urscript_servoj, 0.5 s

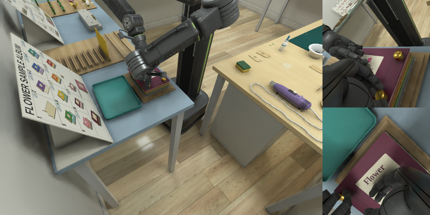R joints 82 11 -113 98 -120 29 26, 447 166 885, 22 95 -22, -5 -22 -98, 18, tips 13 24 105, 20 55 105, 5 55 105, -8 34 56, -18 33 50. L joints 86 38 -116 65 135 -79 -119, 503 229 860, 0 0 -100, 69 73 0, 12, tips 13 -26 105, 20 -52 105, 5 -51 105, -8 -33 55, -18 -33 50. Torso joints 730. Base. Camera 836 664 1368, -44 -46 -77, -73 68 1
servoj([1.4372, 0.1955, -1.9691, 1.7040, -2.0934, 0.5061, 0.4613]) # right
rq_move(198) # right
set_thumb([0.013, 0.024, 0.105]) # right
set_index([0.020, 0.055, 0.105]) # right
set_middle([0.005, 0.055, 0.105]) # right
set_ring([-0.008, 0.034, 0.056]) # right
set_little([-0.018, 0.033, 0.050]) # right
servoj([1.5083, 0.6583, -2.0164, 1.1311, 2.3614, -1.3849, -2.0845]) # left
rq_move(216) # left
set_thumb([0.013, -0.026, 0.105]) # left
set_index([0.020, -0.052, 0.105]) # left
set_middle([0.005, -0.051, 0.105]) # left
set_ring([-0.008, -0.033, 0.055]) # left
set_little([-0.018, -0.033, 0.050]) # left
set_torso([0.730])
set_base([0.000, 0.000, 0.0000])

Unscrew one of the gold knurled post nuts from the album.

servoj([1.4200, 0.1998, -1.9689, 1.6965, -2.1173, 0.4932, 0.4656]) # right
rq_move(182) # right
set_middle([0.006, 0.065, 0.106]) # right
set_little([-0.018, 0.033, 0.049]) # right
servoj([1.5231, 0.7736, -2.0264, 1.2692, 2.4013, -1.1561, -1.8226]) # left
rq_move(255) # left
set_thumb([0.016, -0.050, 0.095]) # left
set_index([0.018, -0.040, 0.100]) # left
set_middle([0.004, -0.039, 0.099]) # left
set_ring([-0.008, -0.033, 0.051]) # left
set_little([-0.017, -0.033, 0.046]) # left
set_base([0.000, 0.000, -0.0003])
